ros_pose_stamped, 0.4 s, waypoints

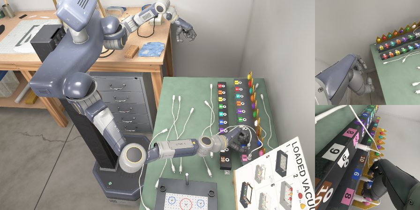R 755 -185 83, 89 -15 -43, 20 98 7, 14, tips 17 26 108, 18 66 108, 7 44 66, -10 42 57, -22 41 52. L 441 351 259, 4 -25 -97, -98 -17 0, 17, tips 17 -24 106, 17 -69 108, 6 -44 74, -10 -40 66, -21 -39 60. Base. Camera 533 -790 1032, -18 64 -74, 98 15 -11
right_pose: {position: {x: 0.7546, y: -0.1847, z: 0.0833}, orientation: {x: 0.102, y: 0.839, z: -0.025, w: 0.534}}
right_gripper: {position: 0.0137}
right_thumb: {thumb_x: 0.0166, thumb_y: 0.0263, thumb_z: 0.1077}
right_index: {index_x: 0.0177, index_y: 0.0655, index_z: 0.1079}
right_middle: {middle_x: 0.0066, middle_y: 0.0445, middle_z: 0.0655}
right_ring: {ring_x: -0.0101, ring_y: 0.0425, ring_z: 0.0573}
right_little: {little_x: -0.0221, little_y: 0.0410, little_z: 0.0521}
left_pose: {position: {x: 0.4412, y: 0.3512, z: 0.2586}, orientation: {x: 0.760, y: -0.637, z: 0.099, w: 0.084}}
left_gripper: {position: 0.0171}
left_thumb: {thumb_x: 0.0171, thumb_y: -0.0244, thumb_z: 0.1063}
left_index: {index_x: 0.0171, index_y: -0.0693, index_z: 0.1075}
left_middle: {middle_x: 0.0063, middle_y: -0.0437, middle_z: 0.0743}
left_ring: {ring_x: -0.0099, ring_y: -0.0399, ring_z: 0.0659}
left_little: {little_x: -0.0214, little_y: -0.0388, little_z: 0.0596}
base: {forward: 0.0000, left: 0.0000, turn_left: 0.000}

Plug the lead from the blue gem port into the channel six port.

right_pose: {position: {x: 0.6638, y: -0.1829, z: 0.1390}, orientation: {x: 0.143, y: 0.833, z: -0.019, w: 0.535}}
right_gripper: {position: 0.0169}
right_thumb: {thumb_x: 0.0172, thumb_y: 0.0245, thumb_z: 0.1070}
right_index: {index_x: 0.0166, index_y: 0.0702, index_z: 0.1074}
right_middle: {middle_x: 0.0066, middle_y: 0.0436, middle_z: 0.0732}
right_ring: {ring_x: -0.0100, ring_y: 0.0408, ring_z: 0.0648}
right_little: {little_x: -0.0215, little_y: 0.0398, little_z: 0.0579}
left_pose: {position: {x: 0.4518, y: 0.1980, z: 0.2103}, orientation: {x: 0.596, y: -0.790, z: 0.027, w: 0.138}}
left_gripper: {position: 0.0173}
left_middle: {middle_x: 0.0063, middle_y: -0.0438, middle_z: 0.0740}
left_ring: {ring_x: -0.0099, ring_y: -0.0399, ring_z: 0.0658}
left_little: {little_x: -0.0212, little_y: -0.0388, little_z: 0.0597}
base: {forward: 0.0002, left: 0.0001, turn_left: 0.000}
